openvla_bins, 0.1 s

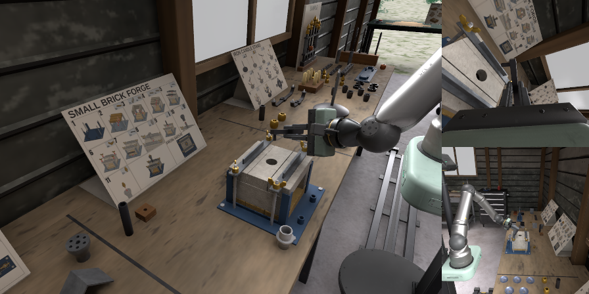R 181 -40 732, -60 -6 80, 0 -100 -8, 11. Base. Camera 556, 0 -86 -52

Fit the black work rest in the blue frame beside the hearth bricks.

138 136 118 144 117 125 0 128 128 128
